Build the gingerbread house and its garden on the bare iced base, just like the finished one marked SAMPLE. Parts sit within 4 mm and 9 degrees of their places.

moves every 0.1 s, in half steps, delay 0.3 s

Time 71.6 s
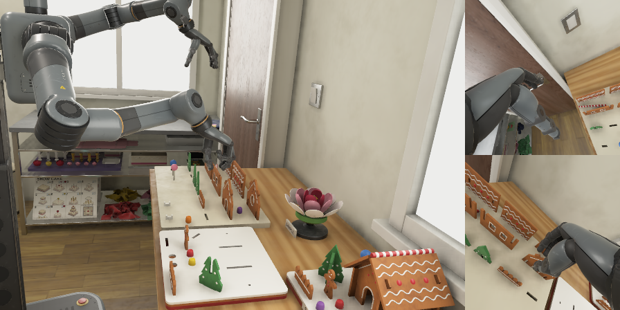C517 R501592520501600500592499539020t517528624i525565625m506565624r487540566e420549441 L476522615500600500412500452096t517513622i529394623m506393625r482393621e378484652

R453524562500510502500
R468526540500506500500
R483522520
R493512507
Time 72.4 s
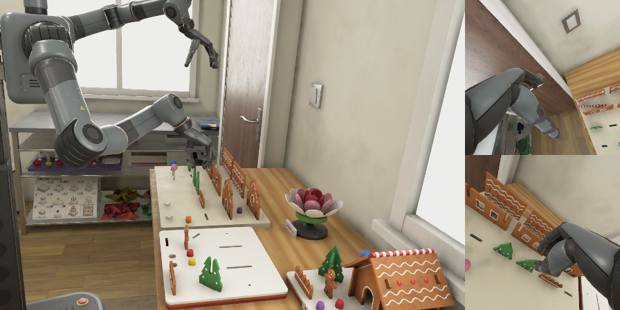C517 R485601545501600500597499524020t517528624i525565625m506565624r487540566e423564457 L475522615500600500412500452096t517513622i529394623m506393625r482393621e378484652

R500510498
R500520498500502500500t500504500i500497500m500498500
R500530498t500506500i499495500m500496500
R500536498t500506500i499495500
R498532498t500506500i499494500m500495501
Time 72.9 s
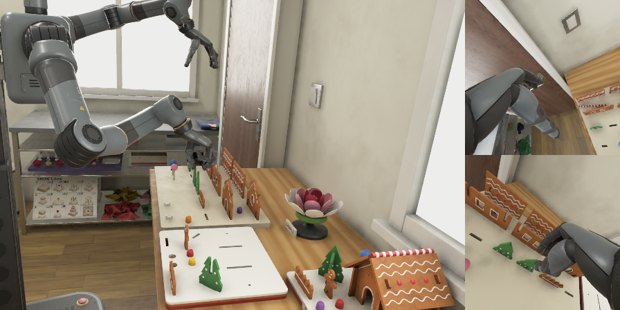C517 R485602544501600500597499524020t517528624i525565625m506565624r487540566e422564457 L475522616500600500412500452096t517513622i529394623m506393625r482393621e378484652

R498520500t500506500i499494500m500495501
R500508500t500506500i499494500m500495500
Rm500494499
R500502500t500503499i500497499m500498499
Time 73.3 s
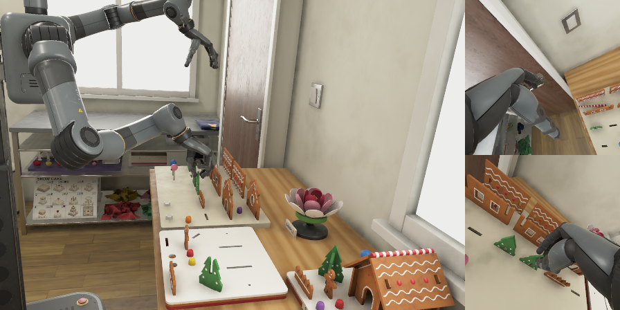C517 R485609544501600500597499523007t517535624i524558625m506560625r487540566e420565457 L476522615500600500412500452096t517513622i529394623m506393625r482393621e378484652

Rt501508497i500496498m500497498r500500499
Rt501512496i500494498m500496498r500500497
Rt502513496i499494498m500495498
R500498500r500500497
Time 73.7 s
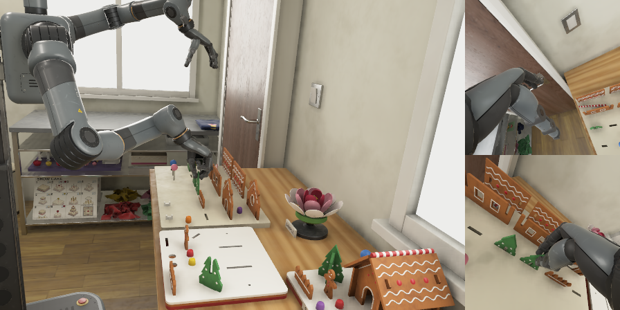C517 R485610544501600500597499523003t516537625i524555625m506556625r487540566e420566457 L475522615500600500412500452096t517513622i529394623m506393625r482393621e378484652

R500490500i499493497r500500497
R500480500
R502468500r500500497
R504454497500502500500e515488496
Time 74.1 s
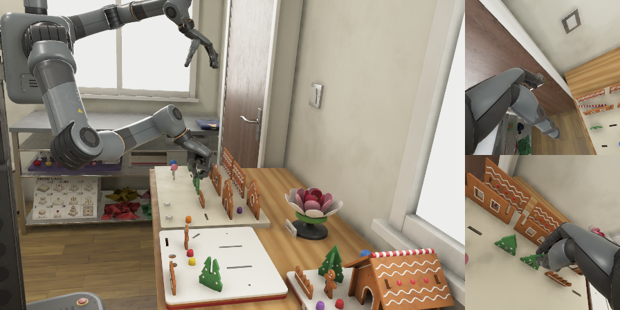C517 R485610544501600500597499523001t517538624i524556625m506556625r487540563e420566457 L475522615500600500412500452096t517513622i529394623m506393625r482393621e378484652

R513434490500506500500r500501497e521482495
R525420479500510500500
R539420467500512500500
R553426455500512500500r500501498
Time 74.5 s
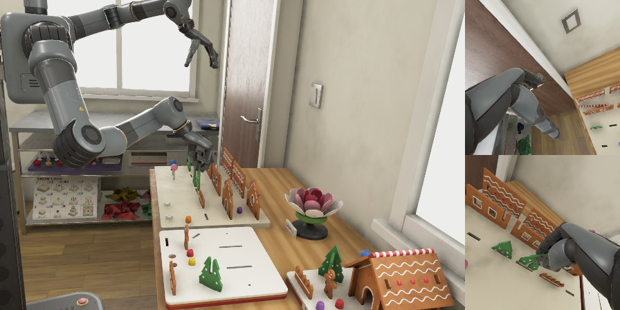C517 R486601543501600500597499522001t517538624i524555625m506556625r487540560e422564457 L475522616500600500412500452096t517513622i529394623m506393625r482393621e378484652

R562438446498514500500
R567448436498514498500
R568458430500514498500
R565468424500514498500e507474479
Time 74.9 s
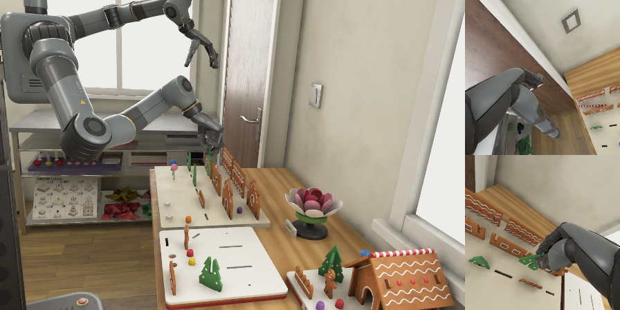C517 R494586537501600500599499515001t517538624i524555625m506556625r487542558e426560455 L475522616500600500412500452096t517513622i529394623m506393625r482393621e378484652

R561474419498514498500
R558478415498514498500
R554484412500514498500
R549490408500516498500
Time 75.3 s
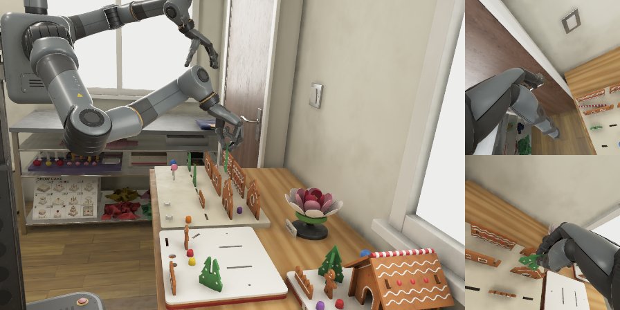C517 R510576519502600500600498503001t517538624i524555625m506556625r486542556e429555452 L476522616500600500412500452096t517513622i529394623m506393625r482393621e378484652

R541494405498516498500
R533496402498514498500
R524498398498514498500e475486472
R516502395498514498500e473486472
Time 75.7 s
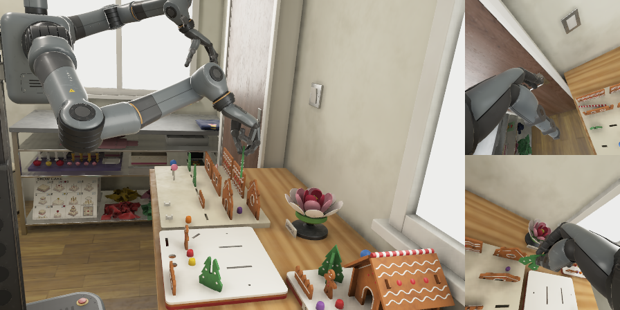C517 R521573499503600500600497491001t517538624i524555625m506556625r486542556e427551447 L476522615500600500412500452096t517513622i529394623m506393625r482393621e378484652

R508502396500514498500
R500504395500514498500
R492506396498514498500
R486508397498514500500
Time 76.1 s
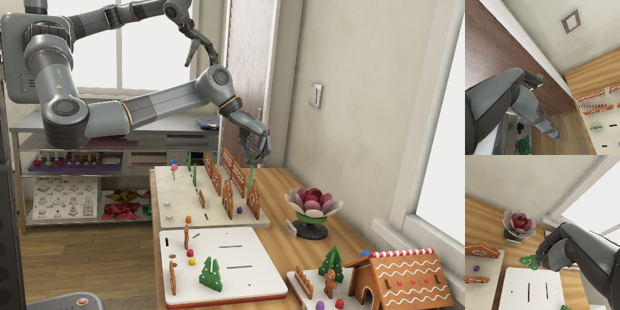C517 R526573477504600499598496481001t517538624i524555625m506556625r486542556e422549442 L476522615500600500412500452096t517513622i529394623m506393625r482393621e378484652

R477508398498516500500
R471510399498516498500
R465514402500514498500
R460516406500514500500
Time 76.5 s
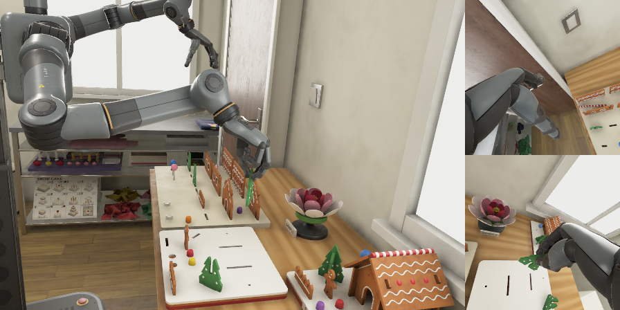C517 R523574453504600498595495471001t517538624i524555625m506556625r486542556e414548437 L476522615500600500412500452096t517513622i529394623m506393625r482393621e378484652

R456520407498514500500e447500487
R453524411498514498500e445500489
R456530423498512498500
R462534438500508500500
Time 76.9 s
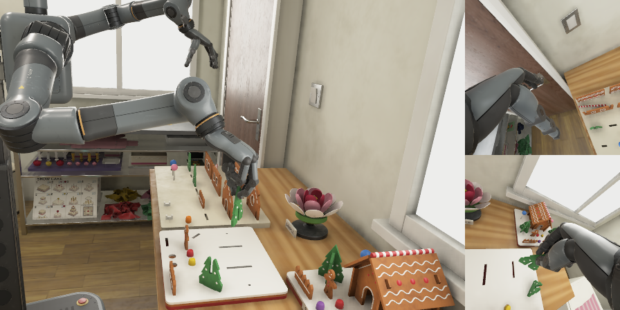C517 R515577432505600498592494460001t517538624i524555625m506556625r486542556e403550434 L476522615500600500412500452096t517513622i529394623m506393625r482393621e378484652

R477530463500506500500
R490526485
R497516496
hold
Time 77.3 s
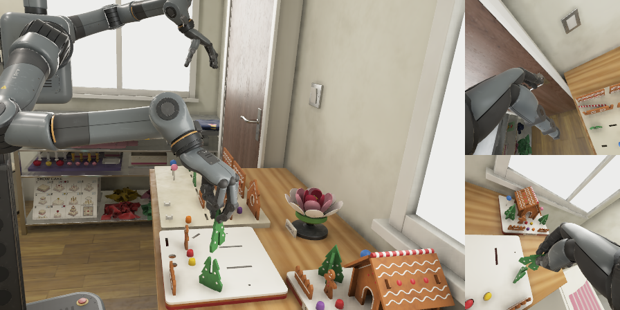C517 R505584416506600497588493453001t517538624i524555625m506556625r486542556e392551433 L475522615500600500412500452096t517513622i529394623m506393625r482393621e378484652

hold
hold
hold
hold
hold
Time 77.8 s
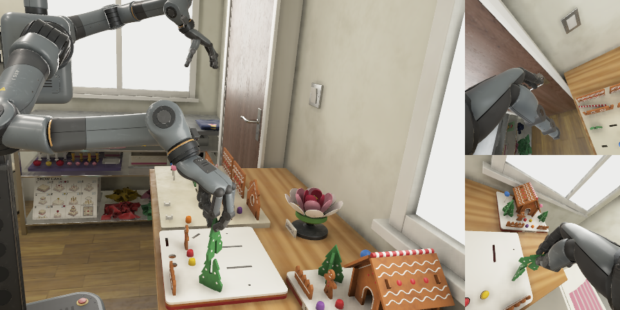C517 R505586415506600497588493453001t517538624i524555625m506556625r486542556e391552434 L476522615500600500412500452096t517513622i529394623m506393625r482393621e378484652

R500502500499506504500
R500502500499512506500
R500502500499510506500
R500502500499506504500
R500506500
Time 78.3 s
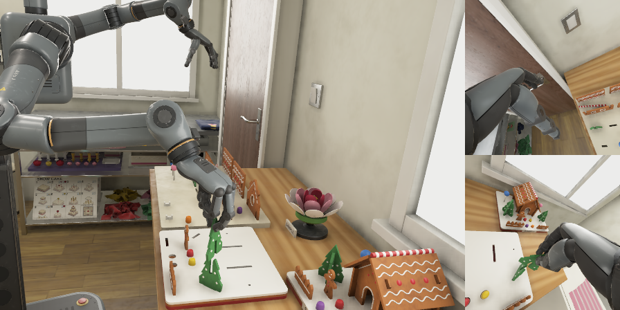C517 R505587415505600496587494451001t517538624i524555625m506556625r486542556e391552434 L475522615500600500412500452096t517513622i529394623m506393625r482393621e378484652

R500508500
R500508500
R498508500
R498510500
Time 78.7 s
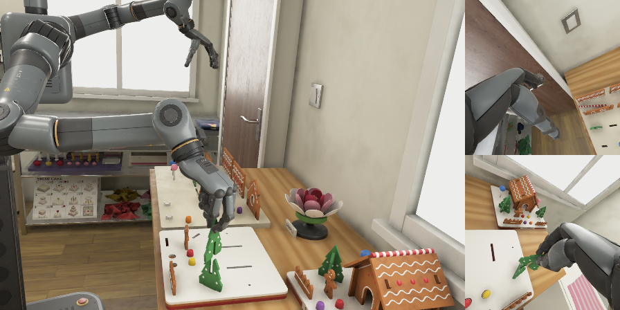C517 R505587415502600496584496447001t517538624i524555625m506556625r486542556e393552434 L476522615500600500412500452096t517513622i529394623m506393625r482393621e378484652

R500512500
R500510500
R500510500
R500510500
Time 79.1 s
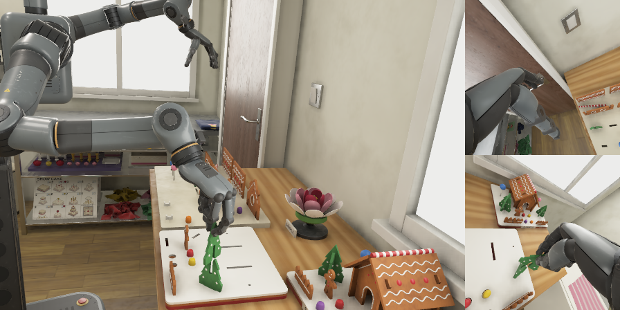C517 R505589415502600496584497447001t517538624i524555625m506556625r486542556e393553434 L476522615500600500412500452096t517513622i529394623m506393625r482393621e378484652

R500510500
R500510500
R500510500
R500510500
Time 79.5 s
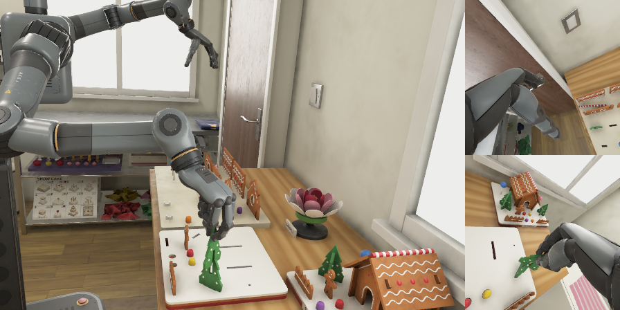C517 R505592415502600496584496447001t517538624i524555625m506556625r486542556e393553435 L476522615500600500412500452096t517513622i529394623m506393625r482393621e378484652

R500510502
R500510502
R500510500
R498510500
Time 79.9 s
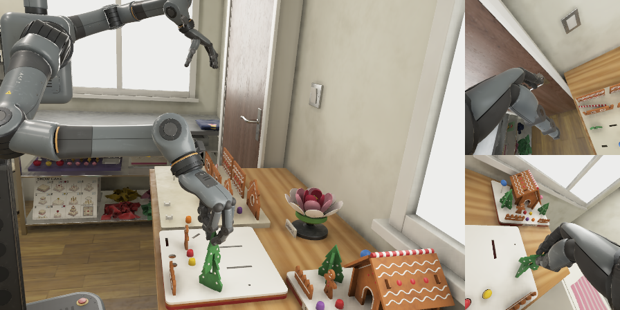C517 R505594415502600496584497447001t517538624i524555625m506556625r486542556e393554435 L476522615500600500412500452096t517513622i529394623m506393625r482393621e378484652

R498510500
R500512500
R500510500
R500510500
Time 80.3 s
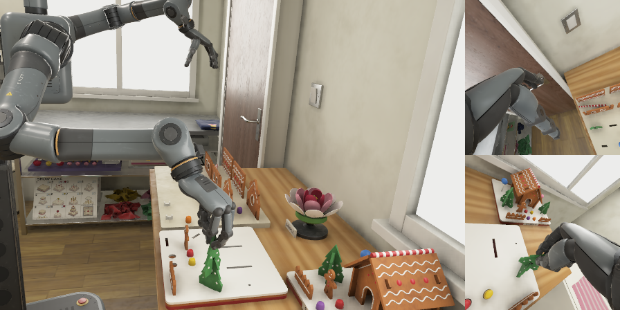C517 R505597415502600496585496447001t517538624i524555625m506556625r486542556e393555436 L476522615500600500412500452096t517513622i529394623m506393625r482393621e378484652

R500510500
R500510500
R498510500
R498510500
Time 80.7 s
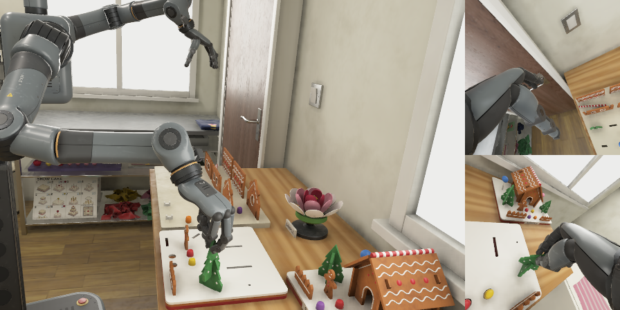C517 R505599415502600496584497447001t517538624i524555625m506556625r486542556e393556437 L476522615500600500412500452096t517513622i529394623m506393625r482393621e378484652

R500510500
R500512500
R500512500
R500510500
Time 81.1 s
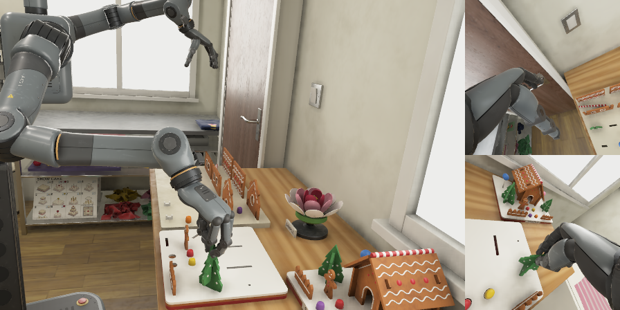C517 R505601415501600496585497447001t517538624i524555625m506556625r486542556e393556437 L476522615500600500412500452096t517513622i529394623m506393625r482393621e378484652

R500508502
R500506502
hold
hold
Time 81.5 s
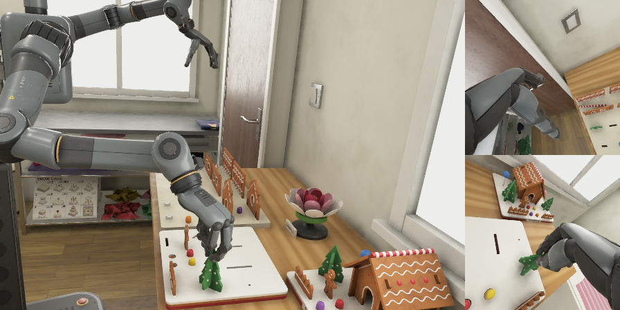C517 R505604415501600496584497447001t517538624i524555625m506556625r486542556e393557438 L476522615500600500412500452096t517513622i529394623m506393625r482393621e378484652

hold
R500502500t501506498i500497499m500498499
R498500500t500501500i500499500m500499500
Rt500499500i500501500m500501500
R500498500t500498500i500501500m500502500
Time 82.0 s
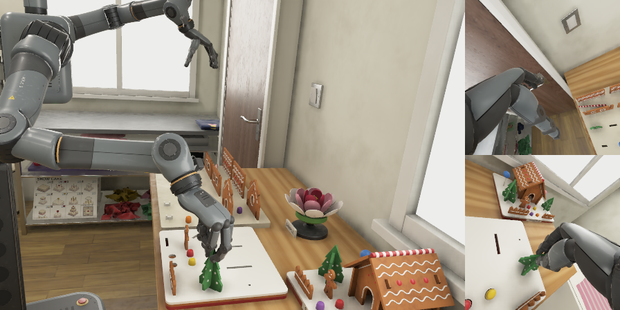C517 R505604415502600496584496447001t517538624i524556625m506556625r486542556e393557438 L475522616500600500412500452096t517513622i529394623m506393625r482393621e378484652

R500498500t500498500i500502500
Rt500497500i500503500m500503500
Rt500492499i501507499m500507499r500499504
Rr500499505
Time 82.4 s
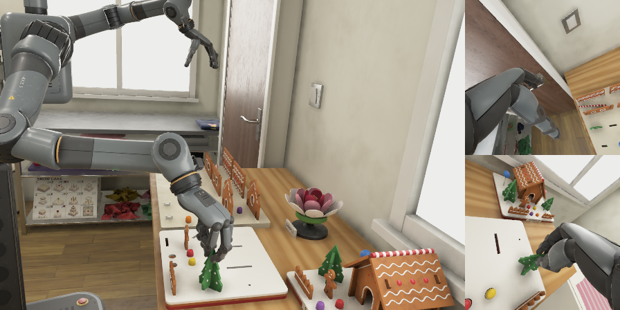C517 R505604415501600496584497447005t516536624i524558625m506558625r486542556e393557438 L476522615500600500412500452096t517513622i529394623m506393625r482393621e378484652

Rr500500506
Rr500499506
Rr500499505
hold
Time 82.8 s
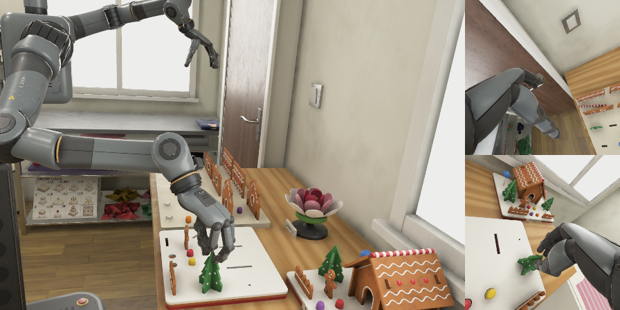C517 R505604415502600496584497447018t516529623i525564624m506565624r487541560e393557438 L476522615500600500412500452096t517513622i529394623m506393625r482393621e378484652

Rr500500502
R500498500
R500488500
R500474502
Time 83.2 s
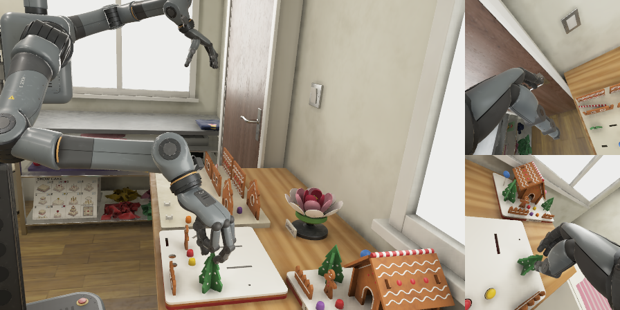C517 R505604415502600496584497447020t516528623i525565624m506565624r487540566e393557438 L476522615500600500412500452096t517513622i529394623m506393625r482393621e378484652

R501462508e500486488
R501456522e501486490
R503460551500498500500e504494497
R505468579500496500500
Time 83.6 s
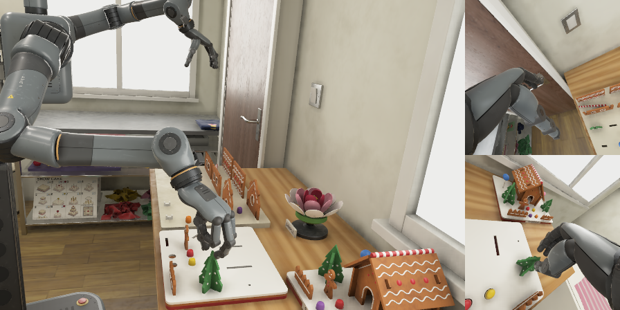C517 R505600416502600496584496447020t516528623i525565624m506565624r487540567e393557437 L476522615500600500412500452096t517513622i529394623m506393625r482393621e378484652

R505478598500492500500
R502486605502490502500
R502492607502488502500
R500494607500486500500
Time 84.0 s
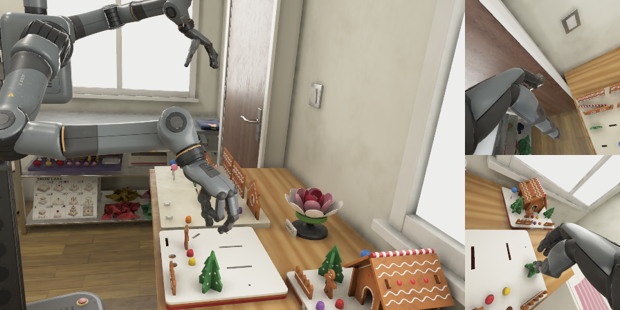C517 R506592429502600496586496448020t516528623i525565624m506565624r487540567e394555436 L475522615500600500412500452096t517513622i529394623m506393625r482393621e378484652

R498498609502484500500e519508511
R496500608502484502500e523506511
R496500606502486500500e526510514
R494502606500486500500e528512518
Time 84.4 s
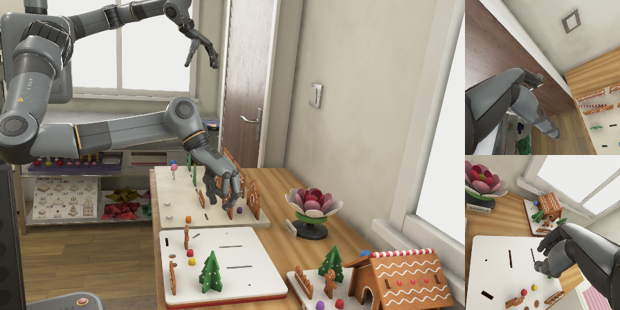C517 R506591452502600496590497457020t516528623i525565624m506565624r487540567e397558439 L476522615500600500412500452096t517513622i529394623m506393625r482393621e378484652

R490504608502486502500e529514522
R488502607502484500500e529514524
R486504605502484500500e531516526
R486504605502486500500e534516531
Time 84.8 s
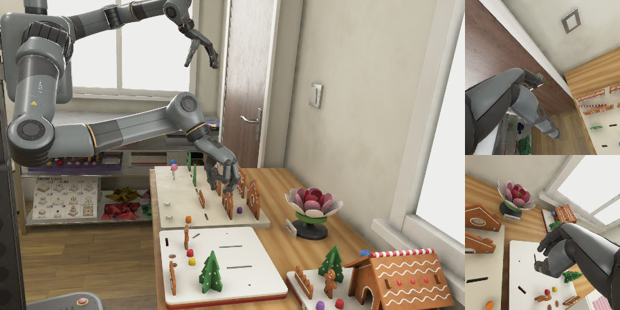C517 R506591476502600497594497467020t516528623i525565624m506565624r487540567e402560442 L476522615500600500412500452096t517513622i529394623m506393625r482393621e378484652

R484506605502486500500e534516535
R482508607502486502500e533516539
R480506606500484502500e533516541
R478506604500484500500e532518545
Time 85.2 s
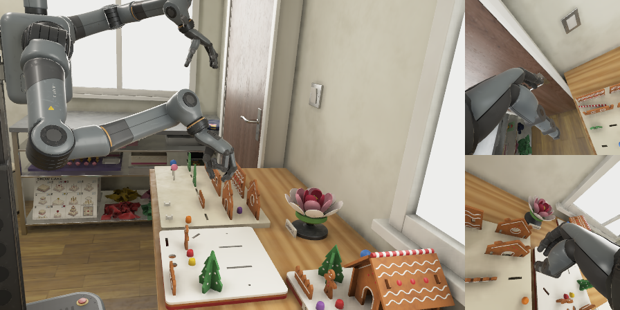C517 R503592497502600497597498477020t516528623i525565624m506565624r487540567e409564448 L475522615500600500412500452096t517513622i529394623m506393625r482393621e378484652

R474508603502486500500e530518546
R472508603502486500500
R472506603502486500500
R470508603502486502500
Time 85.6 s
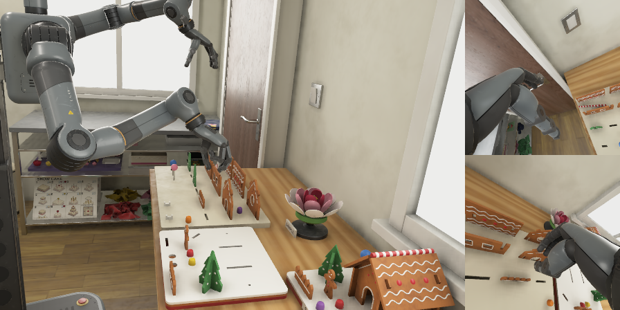C517 R499594523501600498599498489020t516528623i525565624m506565624r487540567e417567457 L476522616500600500412500452096t517513622i529394623m506393625r482393621e378484652

R468508603502484502500
R466508602502484500500e523508558
R464508600502486500500e520506559
R463508598502486500500e516506563
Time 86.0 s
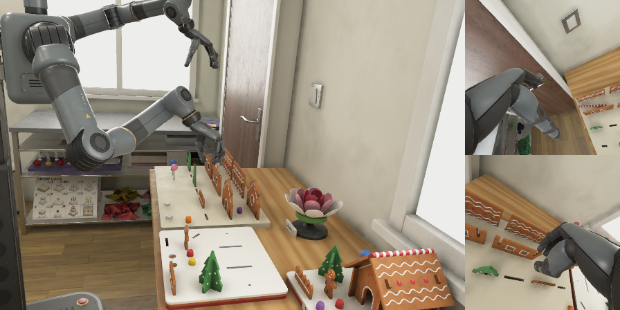C517 R493596546501600499600499500020t516528623i525565624m506565624r487540567e423571469 L476522615500600500412500452096t517513622i529394623m506393625r482393621e378484652

R463508598502486500500e512504564
R460510600502486500500e509502566
R456512599502486500500e507502568
R457512595500486500500e505500565
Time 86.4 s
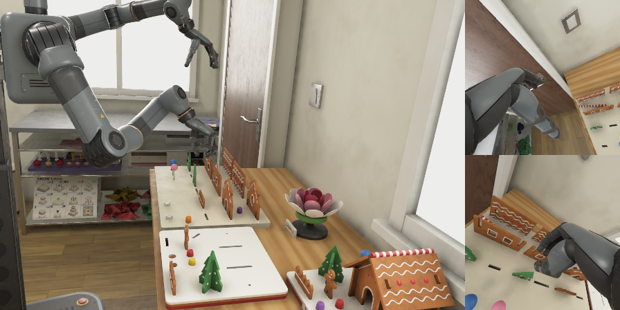C517 R485597568501600499599499511020t516528623i525565624m506565624r487540567e427573483 L476522615500600500412500452096t517513622i529394623m506393625r482393621e378484652

R460512585500488500500
R464512574502492500500
R473514551
R484512530
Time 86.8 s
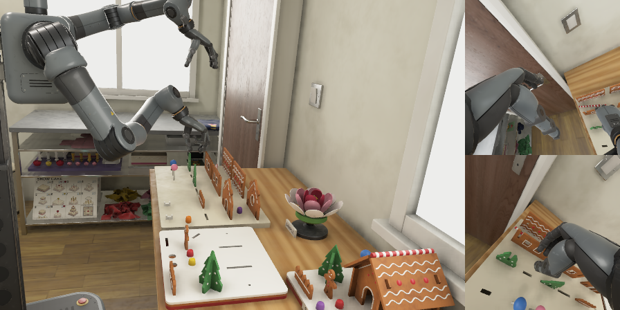C517 R477600588501600499598500520020t516528623i525565624m506565624r487540567e429573498 L476522616500600500412500452096t517513622i529394623m506393625r482393621e378484652

R494506513
hold
hold
hold
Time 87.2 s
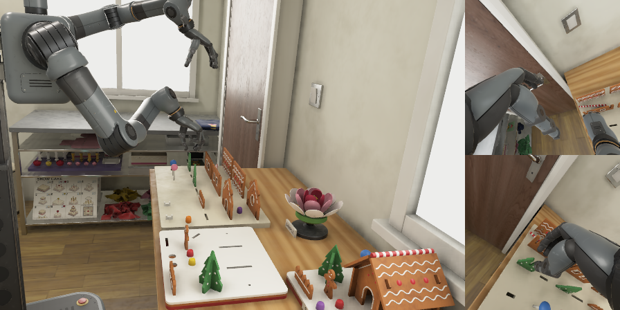C517 R471603600500600500597500523020t516528623i525565624m506565624r487540567e428573507 L475522616500600500412500452096t517513622i529394623m506393625r482393621e378484652

hold
R498510498
R498522498500498502500t500501500i500498500m500498500
R498534498t500504500i500496500m500495500
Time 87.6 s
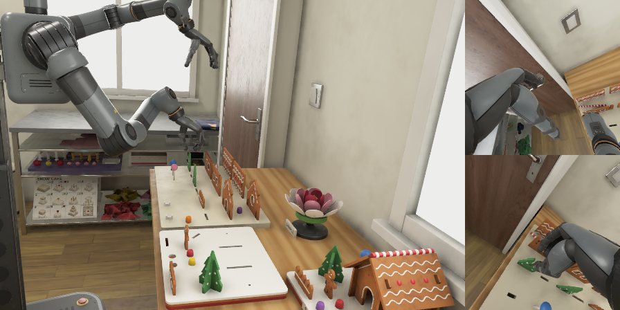C517 R471603600500600500597500523020t516528623i525565624m506565624r487540567e428573507 L476522615500600500412500452096t517513622i529394623m506393625r482393621e378484652

R498540498
R498534498i500496500m500495500
R500520500t500503500i500496500m500495500
R500510500t500503500i500496500m500495500
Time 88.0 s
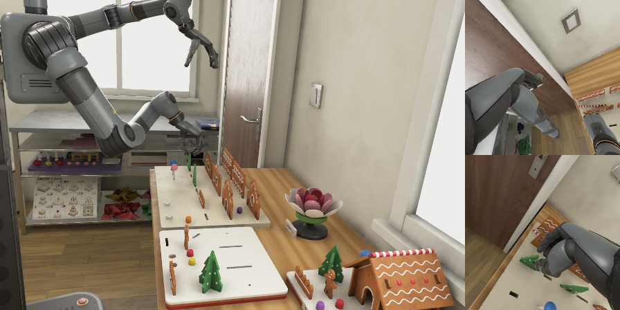C517 R471608600500600500597501524016t516530623i525562624m506562624r487540567e427573506 L476522615500600500412500452096t517513622i529394623m506393625r482393621e378484652

R500502500t500503500i500496500m500495500
Rt500503500i500496500m500495500
Rt500503500i500496500m500495500
Rt500499500i500495500m500500499
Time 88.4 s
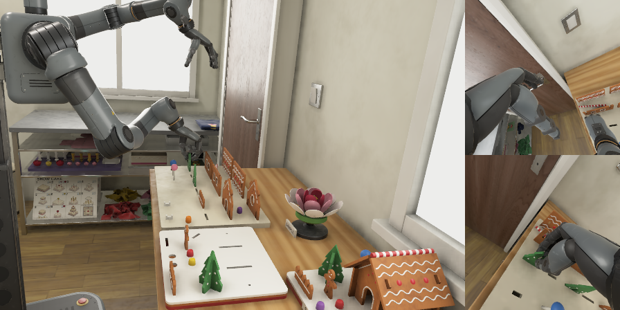C517 R471613600500600500597500524007t516534623i524558624m506556625r487540567e426574506 L476522616500600500412500452096t517513622i529394623m506393625r482393621e378484652

R500500500t501503499i500499499m500498498
R500498500t501508498i500499499m500497498r500500498
R500490500t502512496i500498498m500495498r500500497
R500478500t501510497e510494501
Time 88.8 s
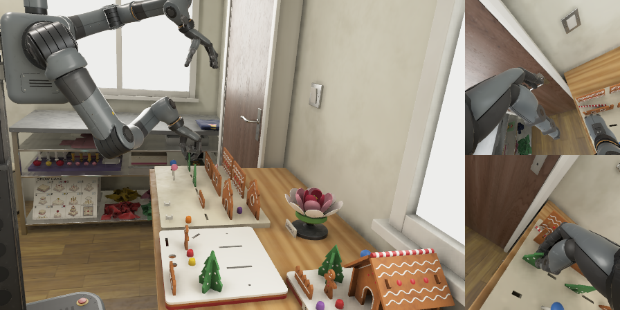C517 R471612600500600500597500524004t516534624i524554625m506554625r487540567e426574506 L476522616500600500412500452096t517513622i529394623m506393625r482393621e378484652

R500464498500502500500i500495498r500500497
R505448495500504500500m500495498r500500497
R518430486500506500500r500500497
R533418476498508500500r500500497
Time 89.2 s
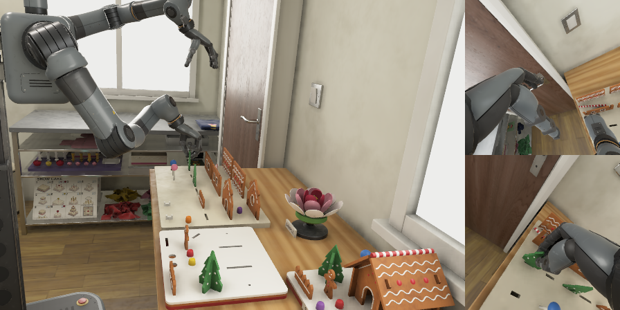C517 R471609600500600500597500524001t517537623i524555624m506554624r487540564e427574506 L476522616500600500412500452096t517513622i529394623m506393625r482393621e378484652

R549420462498512500500
R561430450500512500500r500501497e530482488
R569444441500512500500e529482476
R569454435500514500500e526484473
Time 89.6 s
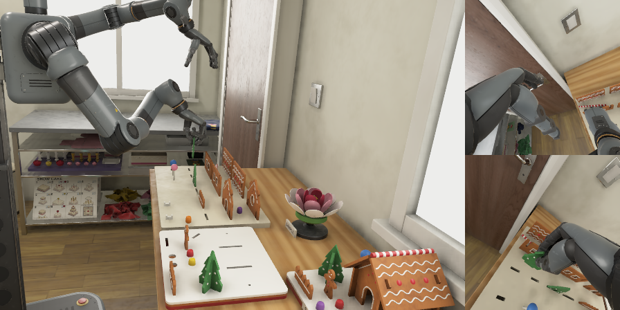C517 R476593596500600500598500519001t517536623i524555624m506553624r487541560e430572507 L475522616500600500412500452096t517513622i529394623m506393625r482393621e378484652

R570464429498514498500r500501498
R569470424498514498500
R565476420500514500500
R560482413500512500500
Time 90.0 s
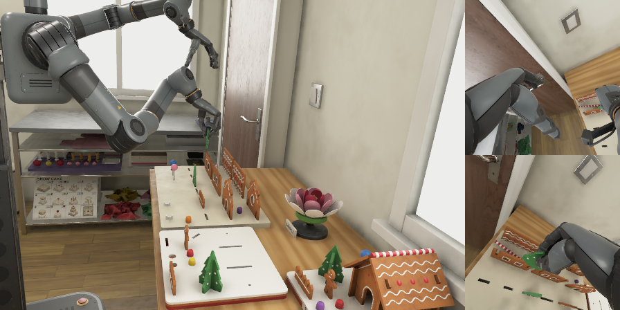C517 R491582582500600500600500509001t517536623i524555624m506553624r487542558e436568502 L476522615500600500412500452096t517513622i529394623m506393625r482393621e378484652

R555486408498512498500
R549490406498514498500e501494448
R543494403500514498500e498494443
R534498400500514500500
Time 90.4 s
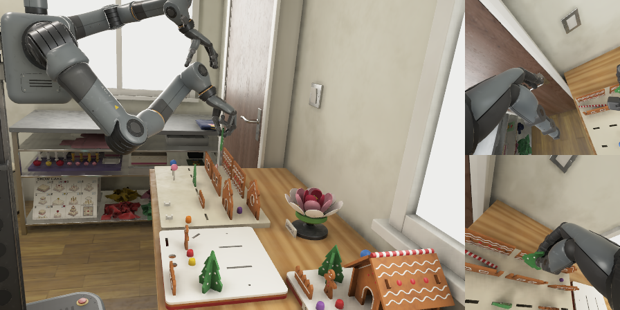C517 R503577566500600500600500500001t517536623i524555624m506553624r486542556e438566494 L476522616500600500412500452096t517513622i529394623m506393625r482393621e378484652

R524500396498514500500
R516502395498514498500
R508506394500512498500
R500508395500512500500
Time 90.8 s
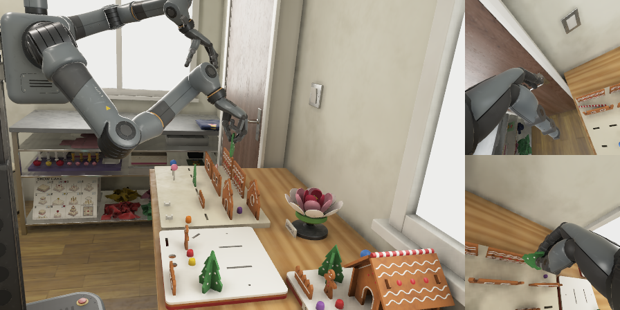C517 R513576542501600500599499488001t517536623i524555624m506553624r486542556e437566482 L476522615500600500412500452096t517513622i529394623m506393625r482393621e378484652

R490510394498514500500
R484512395498514500500e450500439
R477516398498514500500
R469518399500514500500
